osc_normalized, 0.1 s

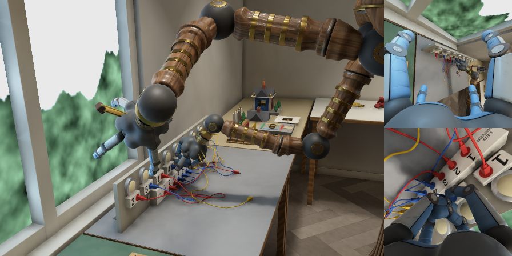R 831 -91 112, 63 0 -78, 78 1 63, 0, tips 0 18 151, 10 -9 172, 0 -25 110, -10 -9 172. L 704 455 438, 61 -61 -51, 56 -13 82, 195, tips 0 110 179, 110 0 179, 0 -110 179, -110 0 179. Base. Camera 186 1275 747, 37 -88 -29, -93 -38 -3

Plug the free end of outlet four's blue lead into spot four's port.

[-0.007, -0.001, 0.004, 0.000, 0.000, 0.000, 1.00, 0.000, -0.003, 0.012, 0.000, 0.000, 0.000, 0.000, 0.000, 0.000, 0.000, 0.000, 0.000, 0.000, 0.000, 0.000, 0.000, 0.000, 0.000, -1.00, 0.000, 0.000, 0.000, 0.000, 0.000, 0.000, 0.000, 0.000, 0.000, 0.000, 0.000, 0.000, 0.002, 0.000, 0.000]
